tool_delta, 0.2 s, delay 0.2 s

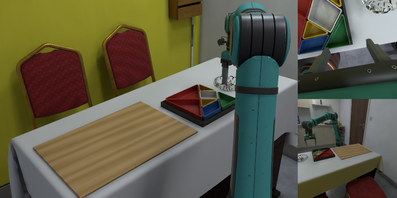R 321 546 1220, -1 100 -1, 76 2 66, 86. Camera 672, -2 46 89, 100 4 0

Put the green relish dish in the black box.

R500499476500500500523
